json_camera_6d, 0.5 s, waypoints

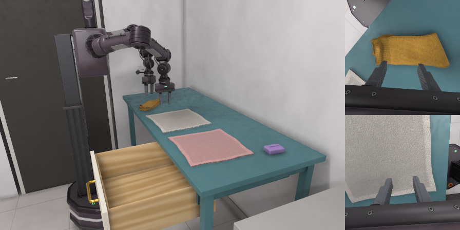R -44 -75 1530, 2 94 35, -95 13 -29, 40. L -164 -154 1767, 0 96 29, 45 -26 85, 60. Base. Camera 1383, -3 -94 -35
{"right": {"position": [-0.044, -0.075, 1.530], "rotation": [0.320, 0.323, -0.891, -0.947, 0.133, -0.292], "gripper": 0.040}, "left": {"position": [-0.164, -0.154, 1.767], "rotation": [-0.892, -0.134, 0.431, 0.451, -0.259, 0.854], "gripper": 0.060}, "base": [0.000, 0.000, 0.000]}

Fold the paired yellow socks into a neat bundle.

{"right": {"position": [-0.045, -0.075, 1.529], "rotation": [0.320, 0.323, -0.891, -0.947, 0.133, -0.292], "gripper": 0.040}, "left": {"position": [-0.107, -0.183, 1.879], "rotation": [-0.892, -0.137, 0.431, 0.450, -0.177, 0.875], "gripper": 0.060}, "base": [0.000, 0.000, 0.000]}
